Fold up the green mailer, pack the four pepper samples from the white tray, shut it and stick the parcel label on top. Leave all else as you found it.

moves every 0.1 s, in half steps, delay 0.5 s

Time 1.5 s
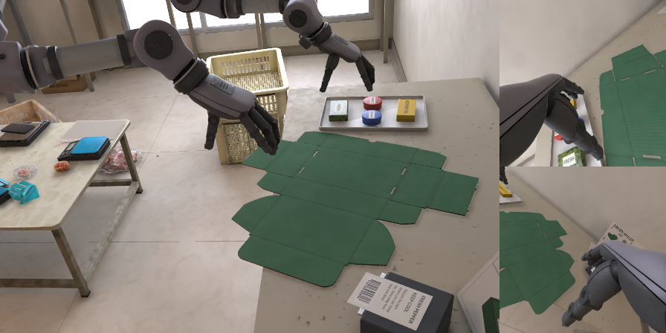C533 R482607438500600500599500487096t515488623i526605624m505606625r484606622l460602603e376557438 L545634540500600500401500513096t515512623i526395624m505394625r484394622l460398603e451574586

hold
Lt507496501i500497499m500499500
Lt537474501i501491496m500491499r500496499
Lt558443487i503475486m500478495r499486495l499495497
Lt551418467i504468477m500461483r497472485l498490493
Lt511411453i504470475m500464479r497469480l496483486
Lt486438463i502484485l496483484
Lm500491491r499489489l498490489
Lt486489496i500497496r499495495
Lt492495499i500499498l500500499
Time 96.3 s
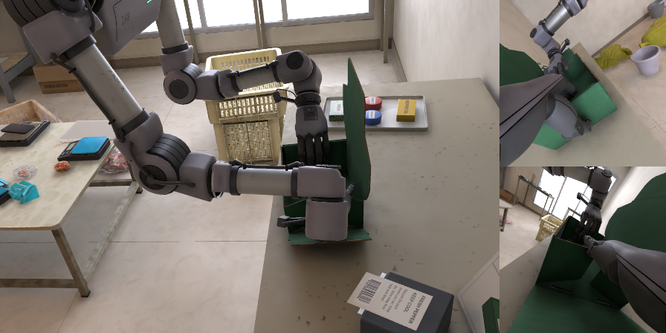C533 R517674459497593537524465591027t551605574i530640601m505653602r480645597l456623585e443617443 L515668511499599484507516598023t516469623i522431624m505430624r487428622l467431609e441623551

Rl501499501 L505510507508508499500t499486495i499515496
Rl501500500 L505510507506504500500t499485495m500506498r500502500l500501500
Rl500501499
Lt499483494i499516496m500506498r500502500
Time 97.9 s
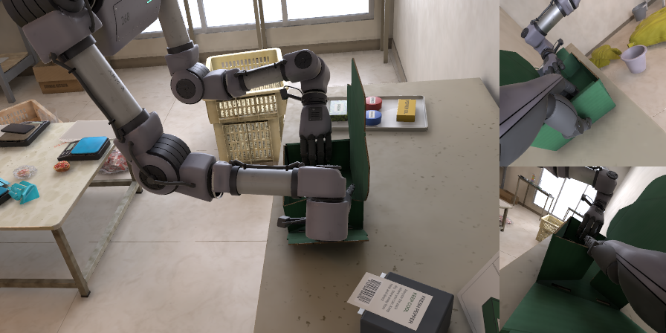C533 R517674459497593537524465591026t550606574i530641600m505653602r480645597l456621586e443617443 L517668512497599483514517598019t515466623i522432625m505432624r488434621l468435609e446623553

Rl500501498 L500494500483500501500t503473487m500508497r500504499l500502500
Ri500500499 Lt504473487i499518493m500507498r500501500l500502500
Ri501504495 Lt504471486r500501500l500502500
Rl501500500 Lt505469484i499517493r500501500l500502500
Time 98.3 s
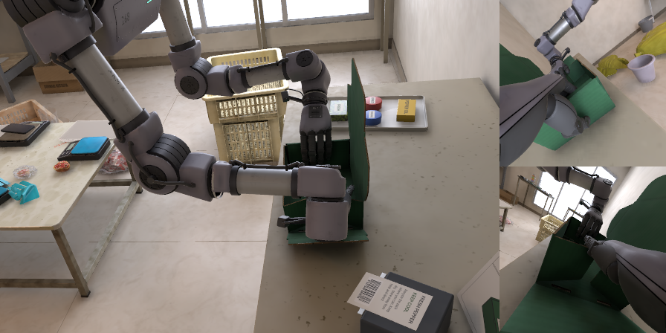C533 R517674459497593537524465590026t550606574i530641600m505653602r480645597l456621587e443617443 L517668513495596471514529595010t514462622i522437624m505437623r488437621l468436609e447623561

hold
Rt501499501l501500501 Lt505467483i499518493m500505498r500502500l499502500
Rl501500501 Lt506467482i499518492l499503499
R493508505l501500501 L497498503r500502500l499503499
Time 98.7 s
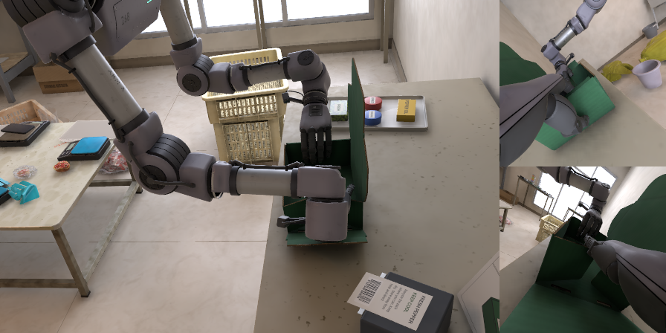C533 R517674459497593537524465590026t550605574i530639602m505653602r480645597l456622585e443617443 L517668513495594466514534593004t513461622i521442624m505442623r488440620l469438609e448623564

R485508517500502500500l500501500 L493498514494504500500r500502500l498502500
R478508526500506500500l500501499 L491498525494506502500r500503499l498500500
R479508528 L492498527l498500500
R484508519 L496500517497504499500r500503499l498501500
R490508508502502499500t500500499l500499500 L502504504507506497500l498501500
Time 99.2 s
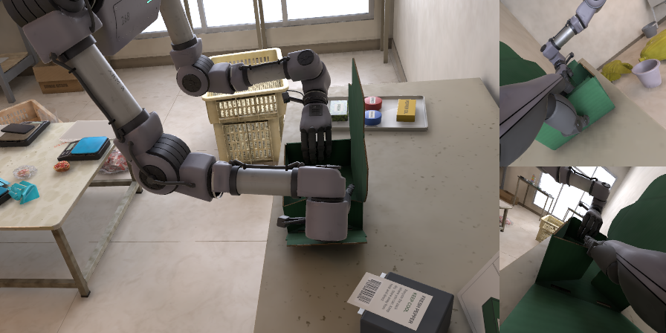C533 R517674459497593537524465590027t550605575i530640601m505653602r480645597l456622586e443617443 L517668513495594467514534593004t513461622i521442624m505442623r488441620l469439609e447623563

L507508495518506497500l497501500
Rl500499500 L509510490524506496500t506468483m500506497r500504499l497501500
Rl499503496 L509510490524506495500t503479490i499513495m500504498r500503499
Rt503499500 Lt501495498i500503499m500501500r500501500
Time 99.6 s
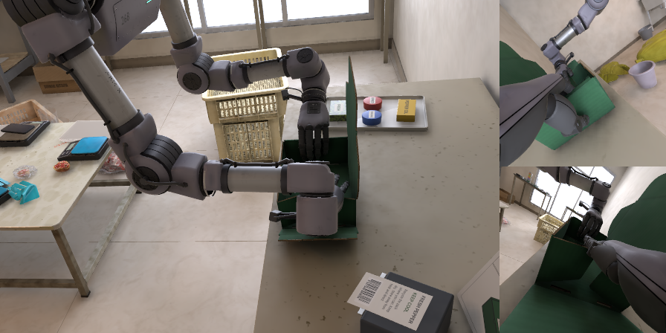C533 R514674464497593537527465590027t550605575i530640601m505653602r480645597l456621587e438619447 L516668518494595468517532593004t513461622i521441624m505441623r488442620l469438609e447623567

R496506502t502500500 L501508497506502500500t500501500i500499500m500500501r500499500l500499500
Rt503499500 Lt500501500m500499500
Rt501500501 Li500499500m500499500r500498500l500498500
Lt499501500m500499500l500498500
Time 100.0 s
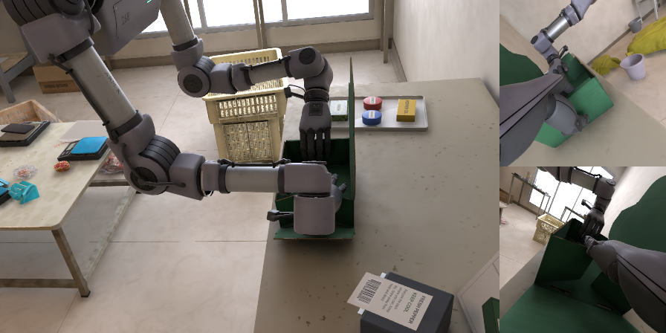C533 R514674464498593538527464589026t550605574i530640601m505653602r480645597l456619589e438619447 L518669517497599483522517596004t514460622i522441624m505441623r488442620l469439609e449623558

Lt499503500i500497500m500496500r500496500l499496500
Rt499500500l499502496 Lt500512501i501491500m500491501r499492500l498493500
Rl499503496 L498502501t501519502i501486501m500488502r499489501l498490501
Rl499503495 Li501487501m500487502r499488501l498489501
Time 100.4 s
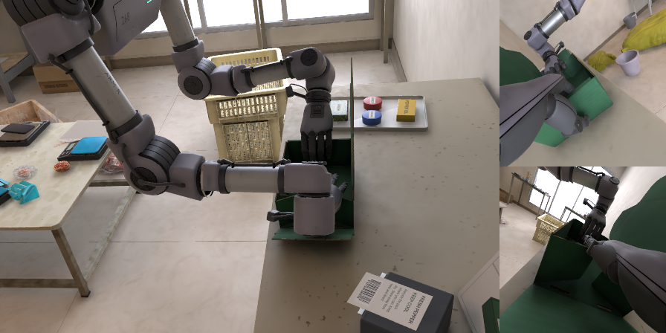C533 R514674464498593537527464589027t552605574i530640601m505653602r480645597l456620588e437620447 L518669516497599485523516596007t514462622i522439624m505440623r488440621l469437609e450623556

Rt499500500l499502495 Li501493501m500492501l499494500
Rt499501500 Li500498500m500497500
Rl500501496 Lt501501500i500501500
Rl500500497 Li500501500r500499500
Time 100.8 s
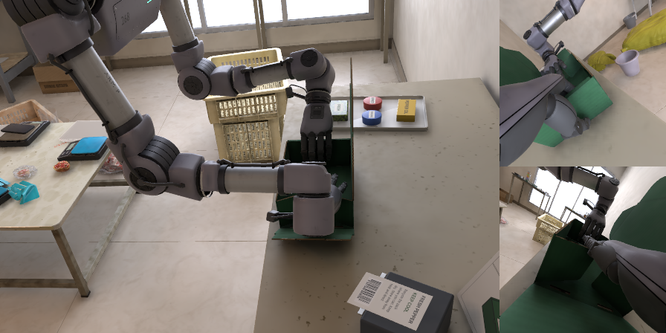C533 R514674464498593538527464589026t550605574i530640601m505653602r480645597l456621587e437620447 L518670516496599485523516596026t514472623i523431625m505431624r487432621l467430609e450623556

Rt501499500l500500499 L498492501500498500500
Rt505498500 L498464501498492501500
Rt503499500 L498438501498488501500
Rt505499500l500500502 L499428503498488501500
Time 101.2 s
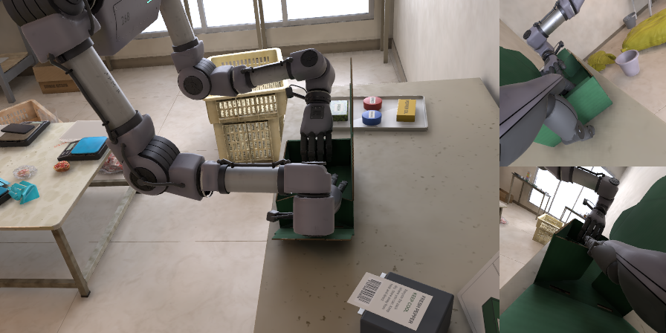C533 R514675464498593537527464589026t550606574i530640601m505653602r480645597l456622583e437620447 L518670516496599485523516596043t514482624i523424625m505424625r487425622l466424609e450623556

Rt505498500 L499432509498488501500
Rt505498500l500500502 L497454536498492501500
Rt501500500l500499502 L497476551
Rt501500500 L497504540
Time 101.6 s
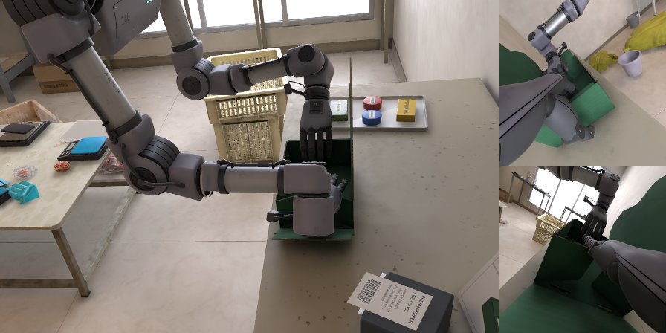C533 R514674464498593538527464589027t552605574i530640601m505653602r480645597l456622582e437620447 L518661517497599484517517597042t515482624i523425625m505424625r487424622l466424609e448623557

Rt503499500l500500501 L499524513
Rt501500500l500499502 L497532499
R495496493l500499501 L498536501
R492468471 L498536501i500499501
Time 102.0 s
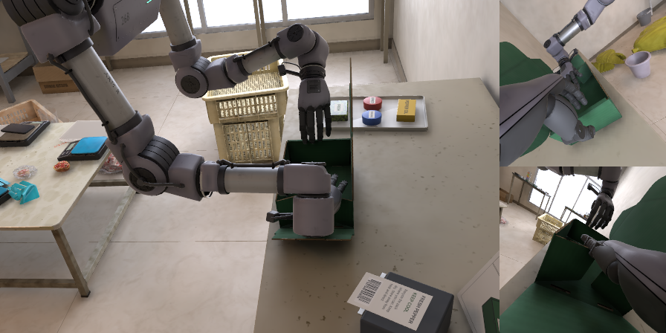C533 R514675464498593538527464589028t556604574i530640601m505653602r480645597l456622584e437620447 L518653523498599483512517598042t515482624i523425625m505424625r487424622l466424609e447623565

R490442444 L498530501m500499501
R488434423t499500500l500501499 L497518499i500501502m500499501
R483440416500498500500 L497508499
R481446413499496498500t498500500 Li500501502
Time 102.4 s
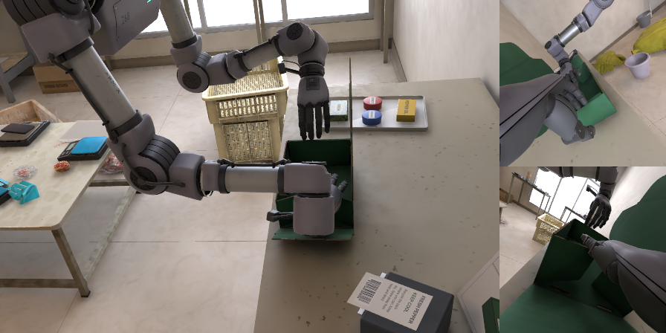C533 R514674464498593538527464589028t557604574i530640601m505653602r480645597l456622586e437619447 L518654524497598480513520597042t515482624i523424624m505425625r487424622l466424609e447623569

R481450411500494496500 L497510497
R481456411500494494500
R480458409500494494500
R479460407501492493500t500501500
